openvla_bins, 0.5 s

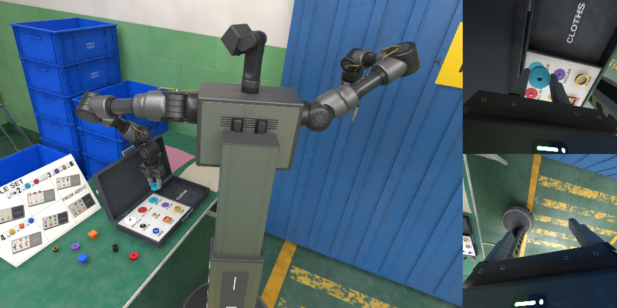R 531 -180 1496, -8 87 49, 100 6 6, 110. L -377 152 1523, -3 80 60, 90 28 -33, 40. Base. Camera 1845, 8 -86 -50

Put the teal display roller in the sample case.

128 128 128 128 128 128 255 126 132 129 128 128 128 70 128 128 128
